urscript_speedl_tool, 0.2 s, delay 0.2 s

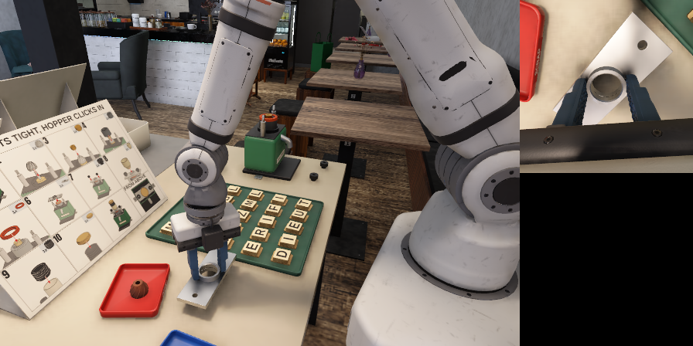R -86 451 479, -1 100 0, 90 0 44, 41. Base. Camera 500, 1 46 89, 100 -2 0

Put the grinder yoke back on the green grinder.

speedl(in_tool([0.169, 0.134, -0.091, 0.00, 0.00, 0.00]), a=5)
rq_move(184)
set_base([0.000, 0.000, 0.00])
